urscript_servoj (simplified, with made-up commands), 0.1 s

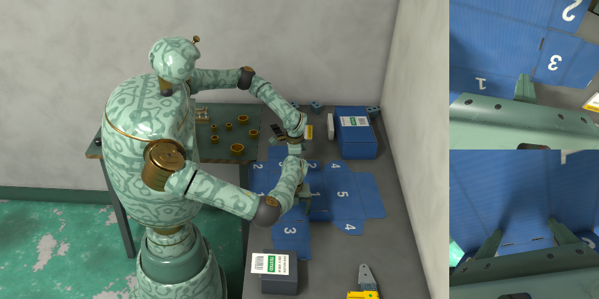R joints 72 15 -90 82 95 -96 12, 467 -40 15, 0 0 -100, 100 -6 0, 96. L joints 80 34 -92 91 102 -95 84, 499 170 66, 1 2 -100, 7 100 2, 0. Torso joints 322. Base. Camera 260 -1200 1222, -2 79 -61, 100 -2 -5
right: servoj([1.2483, 0.2604, -1.5768, 1.4334, 1.6529, -1.6731, 0.2109])
right: rq_move(33)
left: servoj([1.3977, 0.5966, -1.6045, 1.5956, 1.7879, -1.6574, 1.4666])
left: rq_move(255)
set_torso([0.322])
set_base([0.000, 0.000, 0.0000])

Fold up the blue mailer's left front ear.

right: servoj([1.2254, 0.2532, -1.5840, 1.4109, 1.6230, -1.6490, 0.1935])
right: rq_move(32)
left: servoj([1.3607, 0.7594, -1.6225, 1.7840, 1.7381, -1.6292, 1.4911])
set_torso([0.321])
set_base([0.000, 0.000, -0.0006])
